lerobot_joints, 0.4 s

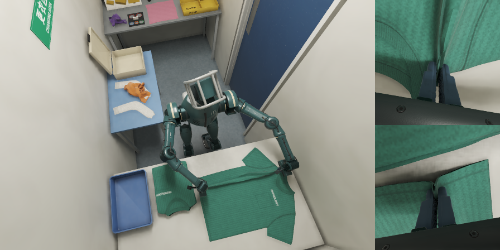R joints 103 17 -124 65 -64 70 -50, 574 -133 43, -1 0 -100, -100 1 1, 4. L joints 95 45 -115 43 109 -79 -96, 574 479 42, 0 0 -100, -100 1 0, 6. Torso joints 315. Base. Camera 671 -212 1505, -39 6 -92, 22 97 -3
{"right_j1.pos": 103.1, "right_j2.pos": 16.7, "right_j3.pos": -123.7, "right_j4.pos": 65.0, "right_j5.pos": -64.2, "right_j6.pos": 70.0, "right_j7.pos": -49.8, "right_grip.pos": 4, "left_j1.pos": 95.4, "left_j2.pos": 44.9, "left_j3.pos": -115.5, "left_j4.pos": 42.6, "left_j5.pos": 108.9, "left_j6.pos": -78.6, "left_j7.pos": -95.5, "left_grip.pos": 6, "t1.pos": 315.2, "forward.pos": 0.0, "left.pos": 0.0, "turn_left.pos": 0.0}

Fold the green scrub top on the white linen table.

{"right_j1.pos": 110.0, "right_j2.pos": 18.7, "right_j3.pos": -123.4, "right_j4.pos": 69.8, "right_j5.pos": -63.5, "right_j6.pos": 71.7, "right_j7.pos": -47.9, "right_grip.pos": 0, "left_j1.pos": 104.0, "left_j2.pos": 48.1, "left_j3.pos": -118.1, "left_j4.pos": 49.7, "left_j5.pos": 108.7, "left_j6.pos": -80.9, "left_j7.pos": -92.4, "left_grip.pos": 6, "t1.pos": 315.3, "forward.pos": 0.1, "left.pos": 0.0, "turn_left.pos": 0.0}
